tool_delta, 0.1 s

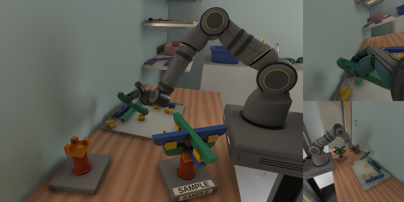R -110 339 763, -89 41 22, 24 1 97, 15, tips 13 26 104, 17 54 105, 3 54 105. Base. Camera 492, 1 42 91, 100 -2 0

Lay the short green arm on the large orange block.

R530445514505488497486t501512496i500492497m501496498 B500500500
